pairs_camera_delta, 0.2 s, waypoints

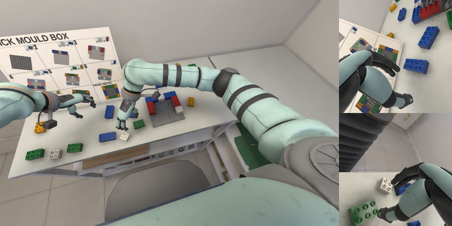R -156 36 495, -4 48 88, -58 70 -41, 50, tips 12 8 104, 20 70 105, 6 71 105. L -335 -10 496, -4 48 87, -50 75 -44, 46, tips 13 -10 104, 20 -69 105, 6 -69 106. Base. Head -15 53. Camera 529, 4 -48 -87

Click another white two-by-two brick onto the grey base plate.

R: position x=-18 y=+24 z=-13 rotation rx=+0.3 ry=-4.3 rz=-7.9 grip=-1 thumb thumb_x=+0 thumb_y=+0 thumb_z=+0 index index_x=+0 index_y=+0 index_z=+0 middle middle_x=+0 middle_y=+0 middle_z=+0 | L: position x=+0 y=+0 z=+0 grip=+1 thumb thumb_x=+0 thumb_y=+1 thumb_z=+0 index index_x=+0 index_y=+0 index_z=+0 middle middle_x=+0 middle_y=+0 middle_z=+0 | base forward=+0 left=+0 turn_left=+0.0
